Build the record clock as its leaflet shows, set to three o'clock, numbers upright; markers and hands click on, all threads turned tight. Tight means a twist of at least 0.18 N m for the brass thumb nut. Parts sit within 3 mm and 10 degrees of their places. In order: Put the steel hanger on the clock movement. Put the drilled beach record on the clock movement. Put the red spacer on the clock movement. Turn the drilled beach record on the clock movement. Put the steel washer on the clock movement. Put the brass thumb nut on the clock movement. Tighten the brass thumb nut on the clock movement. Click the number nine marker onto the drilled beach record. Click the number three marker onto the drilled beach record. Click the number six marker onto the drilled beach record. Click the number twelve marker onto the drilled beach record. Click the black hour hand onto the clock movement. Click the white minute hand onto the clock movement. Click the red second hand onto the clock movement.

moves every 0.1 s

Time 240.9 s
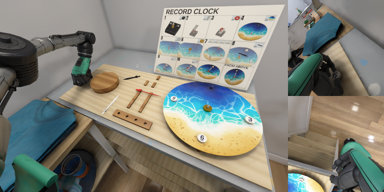C545 R600565248439541568528591470014t515532625i521562626m504562626r488561622l472564609e595548146 L414590370500600500542500591010t518471607i518436608m506456569r491460561l479460556e420526311 E523532

Lm500500497r500500497l500500498
L500494500
L500484500m500499498r499499498l500499498
L500474499500501500500
L502468499500502500500e502480498
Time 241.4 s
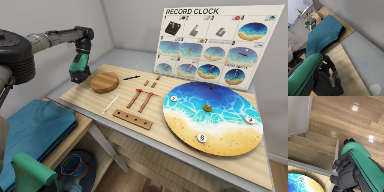C545 R600565248439541568528591470014t515532625i521562626m504562626r488561622l472564609e595548146 L414584370500600500543500590010t518471607i518436608m506456565r490459558l478459553e419523311 E523532

L511469497500511500500m500500499r500498499
L527475494500526500500
L539485491499539501500
L547494490500547501500
L550499490500550500500e495483491
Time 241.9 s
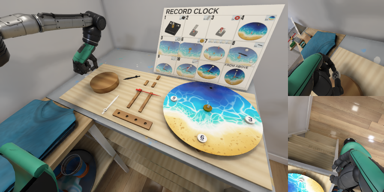C545 R600564248439541568528591470014t515532625i521562626m504562626r488561622l472564609e595548146 L430573366500600500584500555010t518471607i518436608m506456564r490458557l478459552e416511306 E523532

L551499490499551500500e498484492
L552500489499551500500e495494495
L551500489500551499500e493499496
L550500489500551499500e494498496
L551500489500550500500e492505498
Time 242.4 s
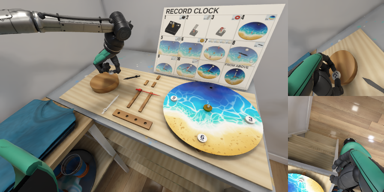C545 R600564248439541568528591470014t515532625i521562626m504562626r488561622l472564609e595548146 L458573360500600500592500461010t518471607i518436608m506456564r490458557l478459552e414506303 E523532

L551500489500550500500e492510500
L550501489499551499500e491512500
L550500489500551499500
L550500489500551499500
L550500489500551499500e498504500
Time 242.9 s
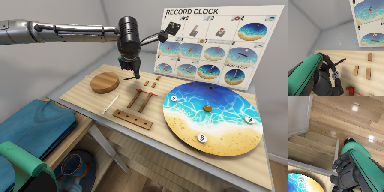C545 R600565248439541568528591470014t515532625i521562626m504562626r488561622l472564609e595548146 L486574354499600500520500402010t518471607i518436608m506456564r490458557l478459552e411511303 E523532

L551500490500550498500e500502501
L551500490499550498500e504504504
L550500490499551499500e509505507
L549500491500551499500e516508511
L549500492500549498500e524510514
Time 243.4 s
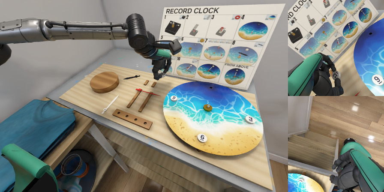C545 R600564248439541568528591470014t515532625i521562626m504562626r488561622l472564609e595548146 L513573348498600500430499428010t518471607i518436608m506456564r490458557l478459552e416512307 E523532

L549500492499548498500e530515516
L549500492499548498500e538530520
L549500491499548498500e549532519
L549502491499549499500e561529514
L549501491499548499500e572523506
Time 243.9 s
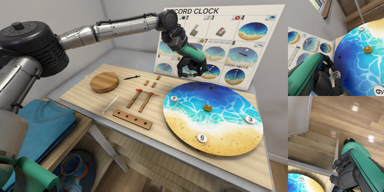C545 R600564248439541568528591470014t515532625i521562626m504562626r488561622l472564609e595548146 L540573343499600501401499513010t518471607i518436608m506456564r490458557l478459552e441525315 E523532

L543506491499542499500e574519498
L536509492500536499500e570514488
L526514493500528499500
L519517495500520499500
L512518497501513500500
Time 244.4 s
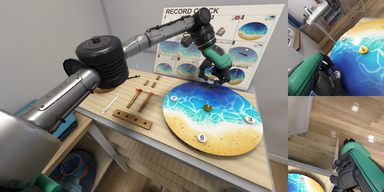C545 R600564248439541568528591470014t515532625i521562626m504562626r488561622l472564609e595548146 L557578339500600499425501566010t518471607i518436608m506456564r490458557l478459552e477533309 E523532

L508516499501508500500
L504510500501504500500
hold
hold
hold
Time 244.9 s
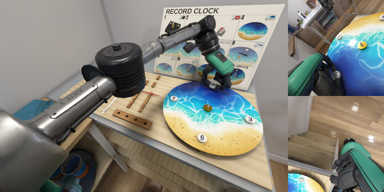C545 R600564248439541568528591470014t515532625i521562626m504562626r488561622l472564609e595548146 L560583339500600500433500574010t518471607i518436608m506456564r490458557l478459552e485535305 E523532

hold
hold
L499501501
L499503501500501500500
L499505501
L500506500
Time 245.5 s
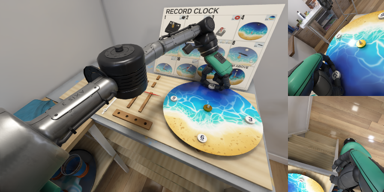C545 R600564248439541568528591470014t515532625i521562626m504562626r488561622l472564609e595548146 L560585339500600500433500575010t518471607i518436608m506456564r490458557l478459552e486535304 E523532

hold
L500501500
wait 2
Lt499499500i500503499
Lt500499500i500501500
Lt500501500i500499500
Lt500502500i500498500
Lt500503501i500497500
